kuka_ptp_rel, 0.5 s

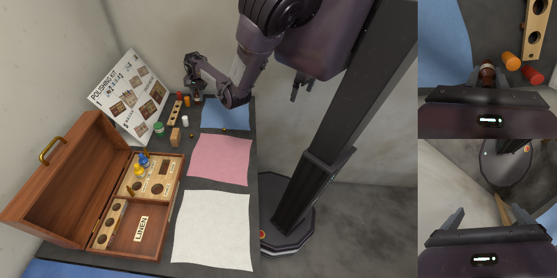R joints -60 23 -16 142 15 -78 13, 153 -190 933, 0 0 -100, 0 100 0, 110. L joints 17 -3 -10 70 -1 -87 -45, 534 143 860, 0 0 -100, 83 56 0, 34. Torso joints 885. Base. Camera -237 602 1508, 56 -37 -74, -60 -80 -5

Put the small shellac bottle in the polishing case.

R: PTP_REL {A1 -0.04, A2 0.09, A3 -0.04, A4 0.02, A5 0.03, A6 0.05, A7 0.07}
L: PTP_REL {A1 -0.69, A2 0.15, A3 0.22, A4 4.43, A5 -0.26, A6 -3.70, A7 0.01}
L: GRIP(0.2)
